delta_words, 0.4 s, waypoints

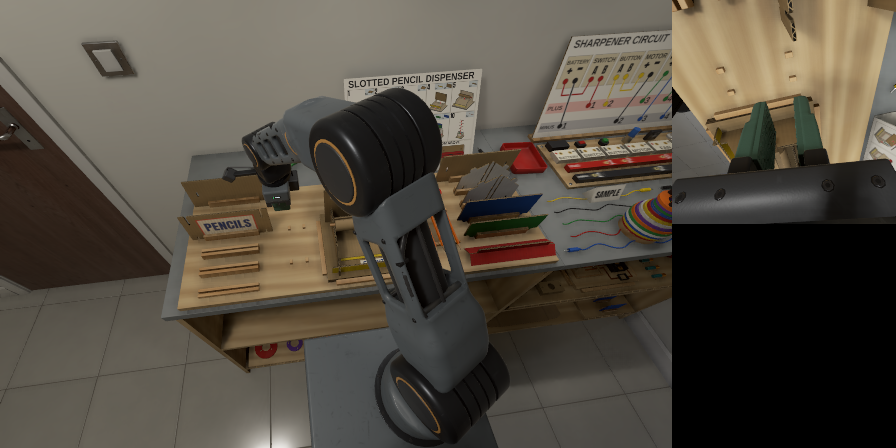R -132 578 474, -1 99 11, -13 -11 99, 20. Base. Head -8 55. Camera 753, 0 82 57, 100 0 0

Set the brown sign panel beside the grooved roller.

R left 160 down 27 away 3 tipnear 6 tipright 1 B500500500 E500500
